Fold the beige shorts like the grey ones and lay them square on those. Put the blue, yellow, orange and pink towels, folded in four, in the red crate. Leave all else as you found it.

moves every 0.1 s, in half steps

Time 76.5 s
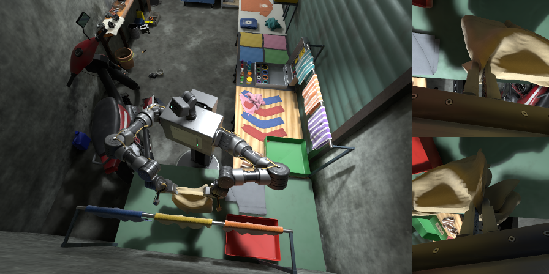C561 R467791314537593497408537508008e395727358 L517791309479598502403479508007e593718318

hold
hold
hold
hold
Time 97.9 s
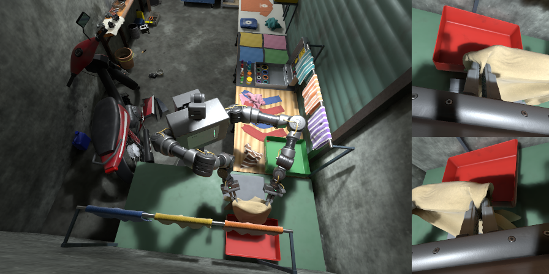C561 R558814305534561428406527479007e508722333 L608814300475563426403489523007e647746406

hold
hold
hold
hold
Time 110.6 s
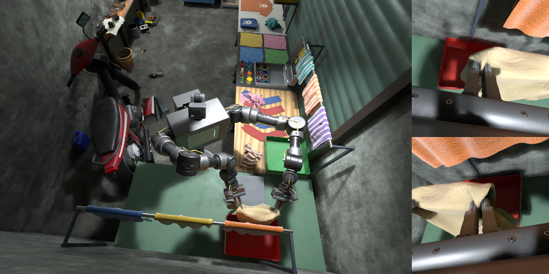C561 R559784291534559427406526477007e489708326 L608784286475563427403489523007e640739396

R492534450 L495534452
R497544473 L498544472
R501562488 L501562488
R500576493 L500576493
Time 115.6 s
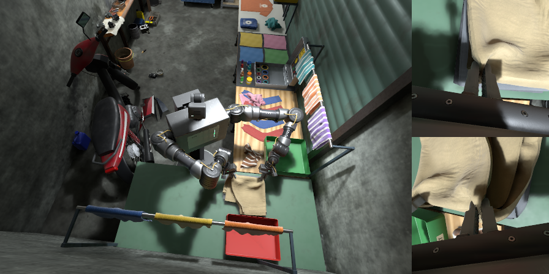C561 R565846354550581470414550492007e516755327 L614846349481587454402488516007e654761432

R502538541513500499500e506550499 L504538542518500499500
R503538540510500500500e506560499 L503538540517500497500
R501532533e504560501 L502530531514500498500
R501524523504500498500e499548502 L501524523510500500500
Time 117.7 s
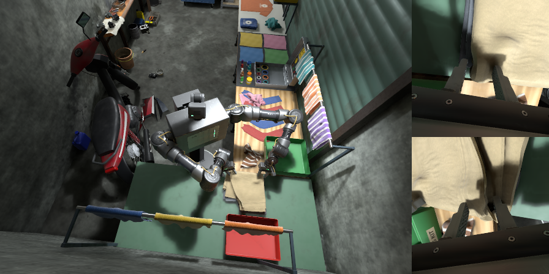C561 R564856364551583477415552497042e516769327 L617856359482593468402486515043e654763431

R479480495 L514480498
R476476492500500500503 L513476499500500500504
R474474491499500502500e499454502 L510472500
R471472489498502503500e505434511 L506472499498500499500
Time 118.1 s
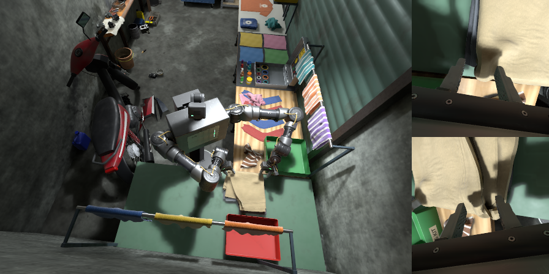C561 R559851363551583477414552497050e516764326 L620851359482593468402486514051e655761433

R467470484497502508500e503438510 L501470496497500500500
R463466480496502509500e496444505 L499466492496500502500
R460464473495502511500e492430507 L498462486496502502500
R456460468495504511500e488420506 L495458479496502502500
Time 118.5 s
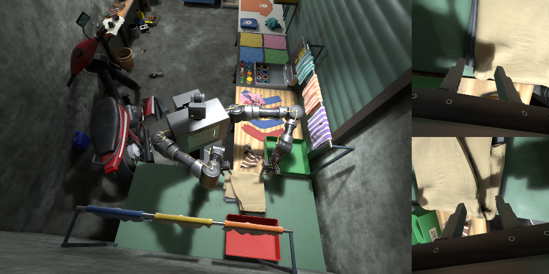C561 R553845360547585475412548497050e515750328 L620845358482592465402486514051e655758435

R451458462495504511500 L494458478
R449454458495502511500 L493454475496500502500
R445452453495502511500e460420491 L492448470
R442450448495504511500e453412493 L489446467496500502500
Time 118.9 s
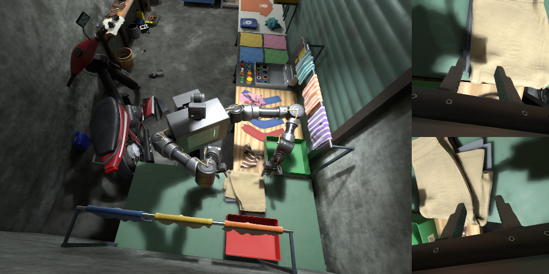C561 R542835350539587470408540497050e509735326 L619835352480591463402485515051e654755433

R437444444495504511500 L489442465496500502500
R438444445495502511500 L488444466496500502500
R446450451494502508500 L489450467
R460464463495502506500 L490464476497502500500
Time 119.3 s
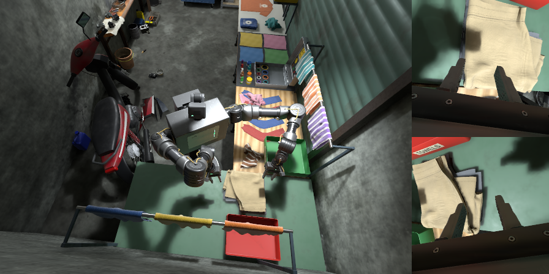C561 R529824339533588466406534497050e496721321 L617823345479590461403484516051e653749429

R478482479 L495480486
L500494497
hold
R502500501
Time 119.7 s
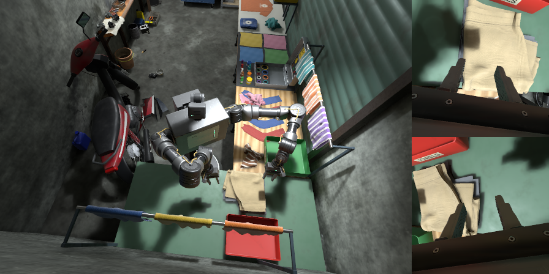C561 R527821337531588465405532497050e492719319 L616821344479589460403484517051e653748428

hold
hold
hold
R500500500 L498500499
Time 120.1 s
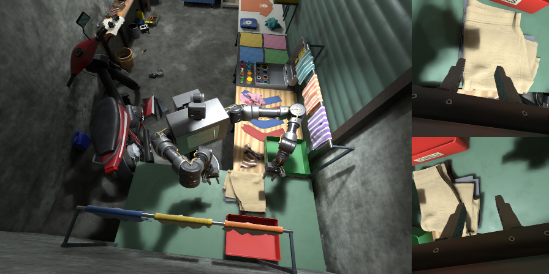C561 R527821337531588465405532497050e492719319 L616821344479589460403484517051e653748428

hold
R498500499
R498500499
hold
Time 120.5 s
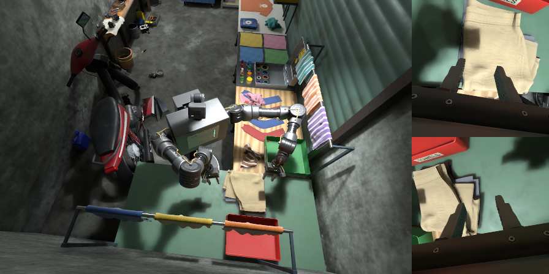C561 R527822337531588465405532497050e492719319 L616821344479589460403484517051e653748428

hold
R505520504505500494500
R511540508509498487495
R516564512514496481500
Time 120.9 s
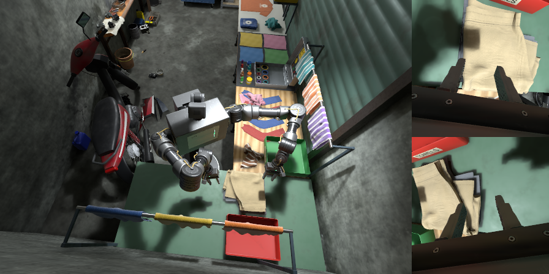C561 R528827338536588469407537498045e492724316 L616821344479589460403484517051e653748428

R521578515517496473492
R524582518520494470500
R524576518520494470497
R524566515520494470500
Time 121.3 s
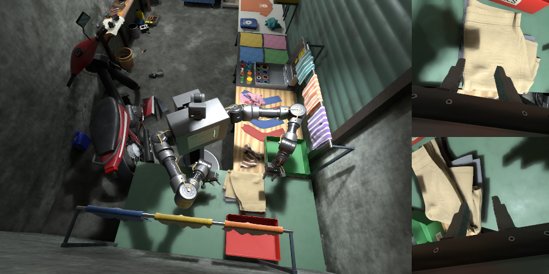C561 R533843341554582482417555501039e485752302 L616821344479589460403484517051e653748428

R525558513520496470497e344700436
R526550509520496470500e319704470
R523540502514496473500e332684504
R522534496509498481500
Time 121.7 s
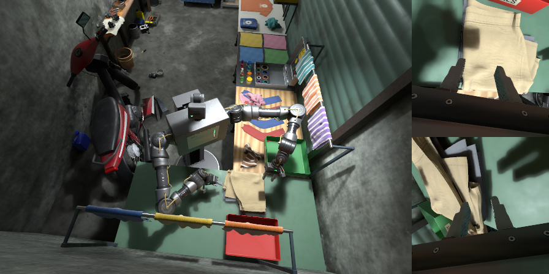C561 R538853343569572493428569506036e454790295 L616821343479589460403484517051e653748428

R522530496
R526526499
R526526499
R524522498
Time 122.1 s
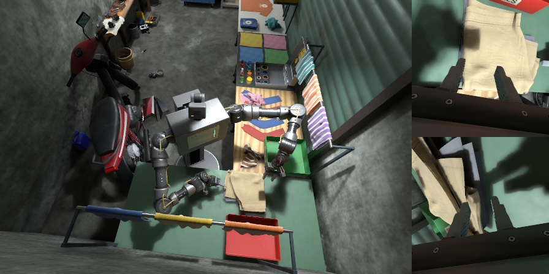C561 R543859342570571494429570507036e448803298 L616821344479589460403484517051e653748428

R521516498
R520508500
R516504499
R508502499
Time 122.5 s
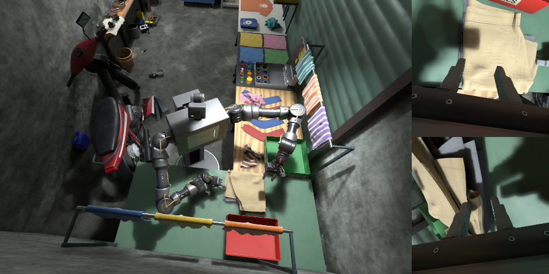C561 R547861342570571493429571507036e450805300 L616821344479589460403484517051e653748428

hold
hold
hold
R500498500500500500491
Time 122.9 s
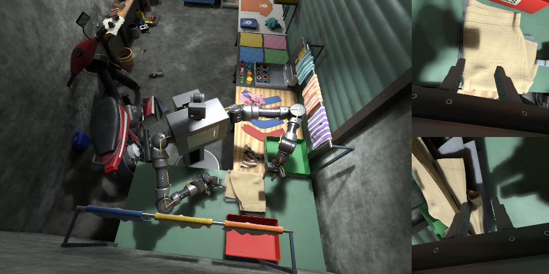C561 R547861342570571494430571507036e450806300 L616821344479589460403484517051e653748428

hold
hold
hold
R499498502500500500491
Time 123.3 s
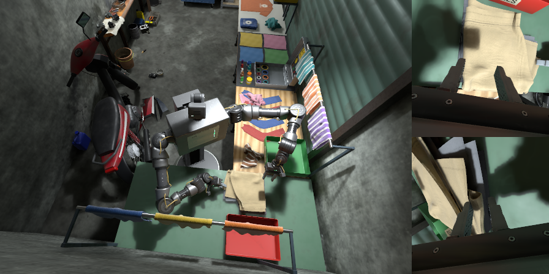C561 R547861342570571494430571507020e450805300 L616821344479589460403484517051e653748428

hold
hold
hold
R500500500500500500491
hold
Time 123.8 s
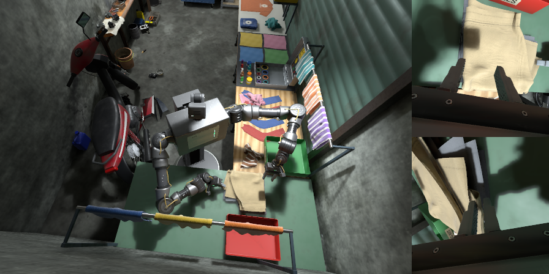C561 R547861342570571494430571507007e450805300 L616821344479589460403484517051e653748428

R500498500
hold
R500498500500500500495
hold
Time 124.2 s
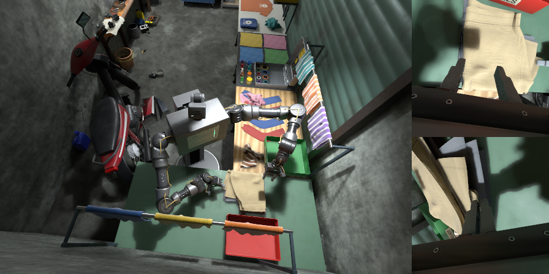C561 R547860342571571494430571507003e451805300 L616821344479589460403484517051e653748428

hold
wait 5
R497502498
R498502493
R497502488
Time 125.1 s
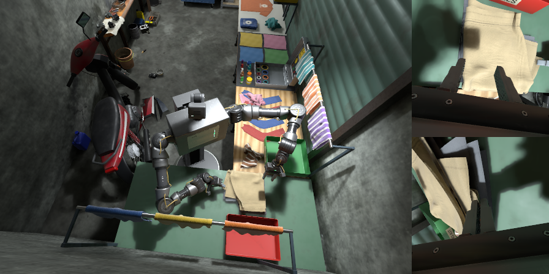C561 R547860341571571494430571507003e450805299 L616821344479589460403484517051e653748428

R495502484
R494502481
R496502482
R496502482
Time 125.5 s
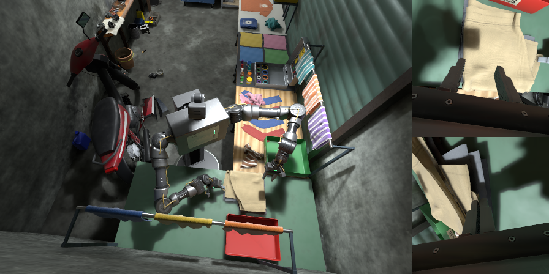C561 R546860339571571494430571507003e448804299 L616821344479589460403484517051e653748428

R496502482
R496502482
R496502482
R497502480
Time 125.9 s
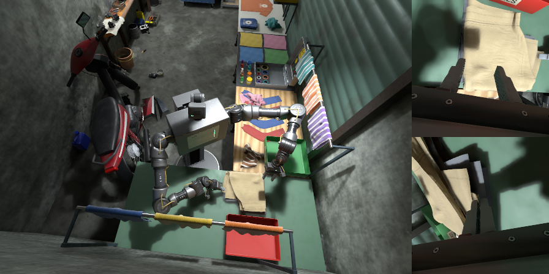C561 R546860335571571494430571507003e445803298 L616821344479589460403484517051e653748428

R496500482
R498500486
R498502489
hold
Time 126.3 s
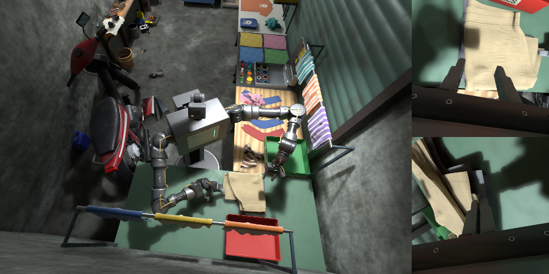C561 R545860332570571494430571507002e444802298 L616821344479589460403484517051e653748428

hold
R498500499
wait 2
R498502499500500500510
R500504500
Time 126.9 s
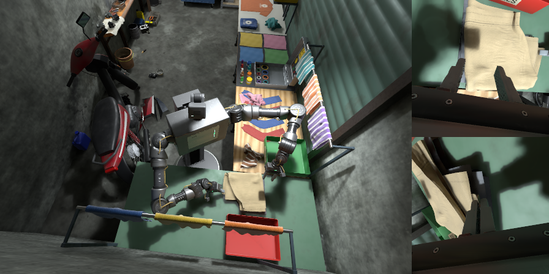C561 R545861332571571494430571507005e443802298 L616821344479589460403484517051e653748428

R498506499
R499504502499500502509
R499502502
R499500502500500500505
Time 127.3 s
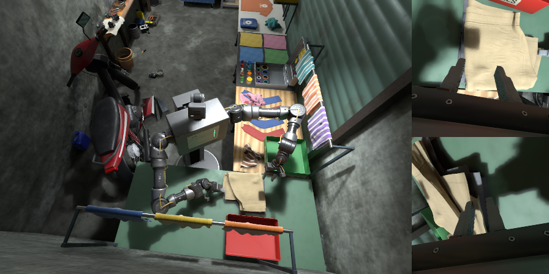C561 R545861332570571493429570507025e444803298 L616821344479589460403484517051e653748428

hold
R494498501
R489490502e495486494
R482482501500500500504
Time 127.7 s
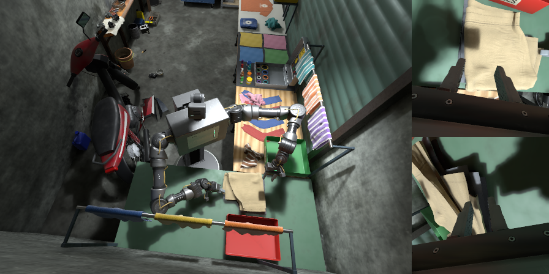C561 R543860332570571494429571507030e442802298 L616821343479589460403484517051e653748428

R476472502
R470470503
R470464500
R471460499500500500504
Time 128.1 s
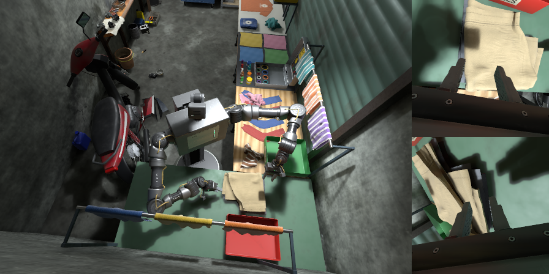C561 R538855332570571493429571507030e439797296 L616821344479589460403484517051e653748428

R471450496
R470444493
R473450493
R480462493
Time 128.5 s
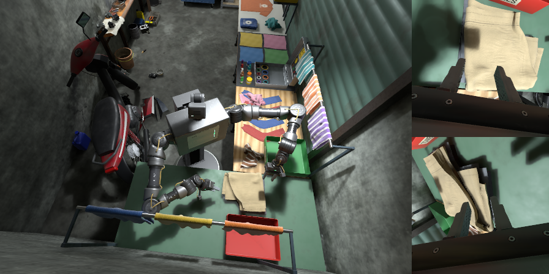C561 R532844331570571493430571507034e435786293 L616821344479589460403484517051e653748428

R490480497
R496492499
hold
hold
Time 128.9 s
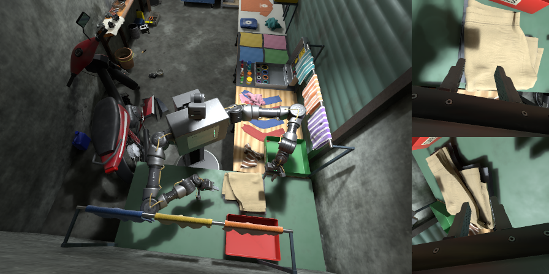C561 R531841331570571493429571507034e434783292 L616821344479589460403484517051e653748428

hold
hold
B500500496
B500500485
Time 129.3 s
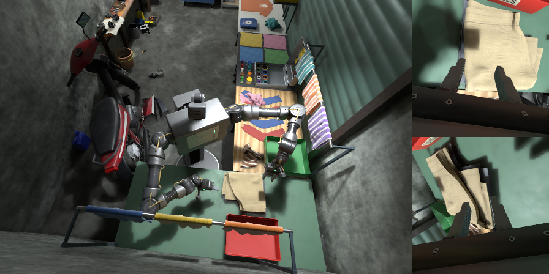C561 R530841331570571493429571507034e434783292 L615821343478589460403484518051e653748427

B500500467
R497500498 L497500498 B500500451
L494498495 B500500440
B500500435
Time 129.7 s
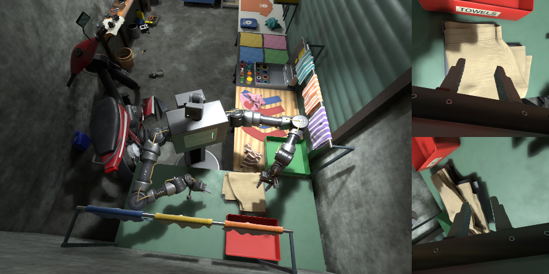C561 R517841327569571484431570516034e417783301 L604821328473589463406484530051e651748407

B500500437
B500500446
B500500458
B500500475
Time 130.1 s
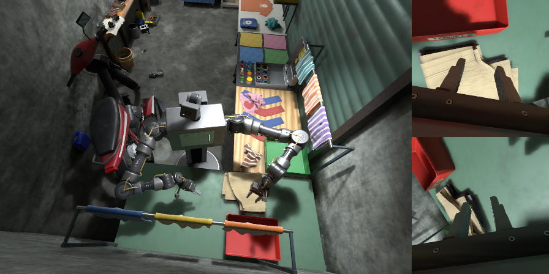C561 R499841324565571472435571528034e397783316 L584821310468589469412484546051e645748380

L503500502 B498500488
R504500501 L505500504 B492500484
R503500502 L502500504 B483500468
R496498505 B476501451
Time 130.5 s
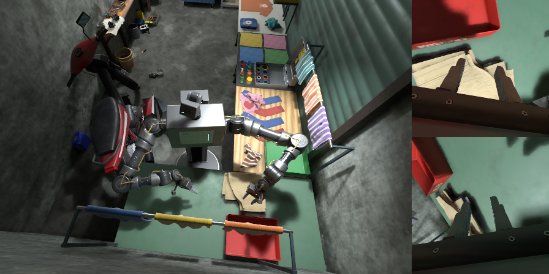C561 R495842327563571469436570531034e390783325 L579822309466589470415484550051e642748375

L492494504 B473501444
R493498502 B473501447
B479501459
B488500477
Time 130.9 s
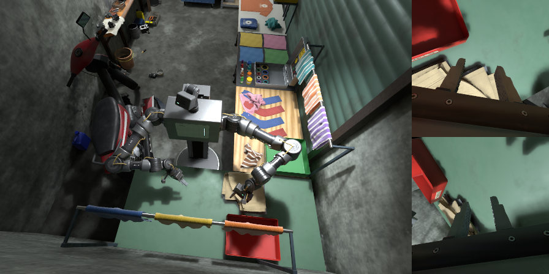C561 R476841341558571459442571541034e375783353 L556820309462589476424485563051e632748364

hold
R505502494 L504504495
hold
hold
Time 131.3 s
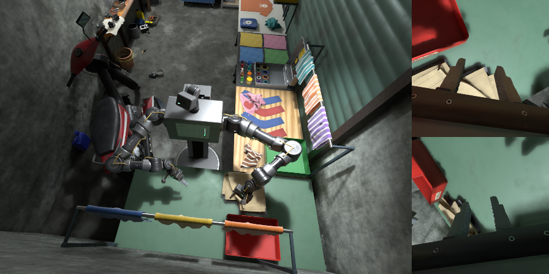C561 R477842340558571459442570541034e374783355 L557821308462589476424484563051e631748363

L499498504
hold
hold
hold
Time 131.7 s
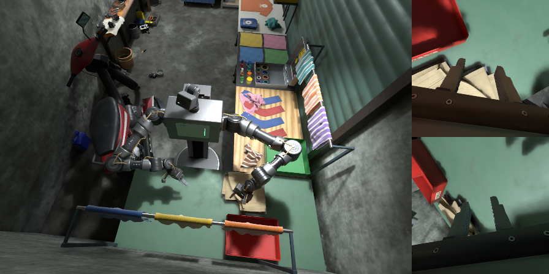C561 R477841340558571459442571541034e374783355 L557821309462589476424484563051e631749364

hold
R499500502
R500498500
R502496497497502498500 L504500498501494506500
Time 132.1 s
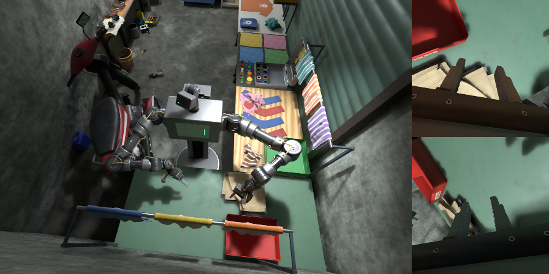C561 R477841340558571459442571541034e374783355 L557821309461589476424484563051e631749364

R504494491495504494503 L510498497502488514500
R507492488493506492500 L514498498504482522500
R509488487490508490500 L517496497503478527500
R512486484488510489500 L521496495504476528500
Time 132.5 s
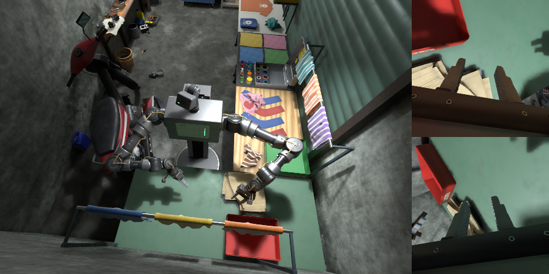C561 R479839337560565452449576539037e373787357 L560821308451583472420470552051e636753370

R511488481488510489500 L519496494506476529500
R513486479488510489500 L518494493505476531500
R514484481489508487500 L518494493505476531500
R517482480489508487500 L520494493505476531500
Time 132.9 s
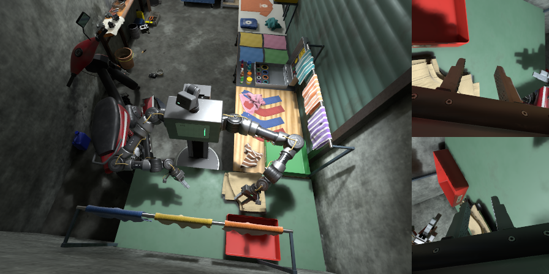C561 R481836333561556444458583536037e372796361 L564819307440572466421451536051e642759379

R516482477488510489503 L520494493503476530497
R516484477488510489500 L519494491503476530500
R518484476488510489500 L520492490504476528500
R519482477489510487500 L520492490506476529500
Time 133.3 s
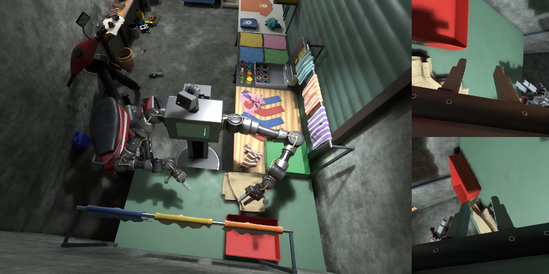C561 R485833329561548436465588533037e374808366 L568818305433562458426436523048e646763388

R520480475489510487504 L520494490505476531500
R520480475488510489500 L520494490505476531500
R522480474488510489500 L521492488505474531500
R523478475488508489500 L521492488503474530500
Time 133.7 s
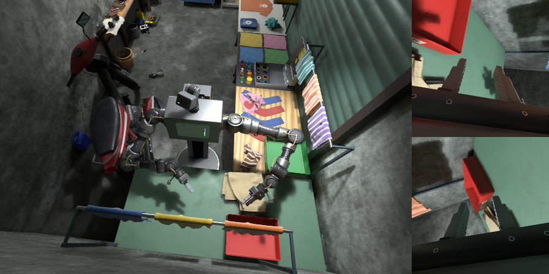C561 R490829323560537428476593528041e380821372 L572817302430547446441419507048e648766394

R522478474488510489500 L521492488504476528500
R522480474488510489500 L521492488504476528500
R523480472488510489500e555552523 L521492488505476531500
R524478470487510488503 L521494488505474531500
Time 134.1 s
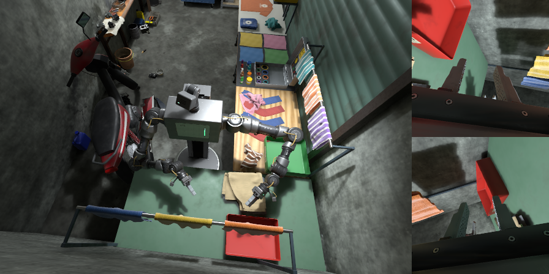C561 R494825318557528423484596522041e390833377 L576815300431536437457410496048e649768399

R524478473488510489500 L522492486504476528497
R524478473489510487500 L522492486504476528497
R524478470488510489500 L523492485503476530497
R526480472488510489500 L522494486505476531500
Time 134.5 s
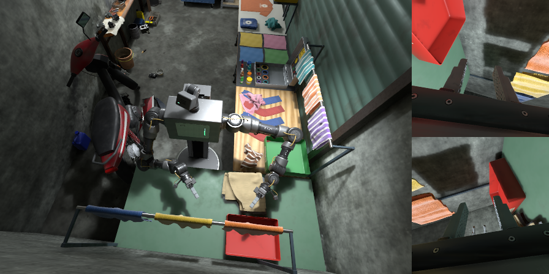C561 R500821312553515417494599514044e402840379 L582813297438523425481403487045e649769400

R526478472488508489500 L523492485503476530500
R526476472484508491500 L522490486497482525500
R526476472478506494500 L519490487487488518500
R530474472471502499500 L519486484475496511500
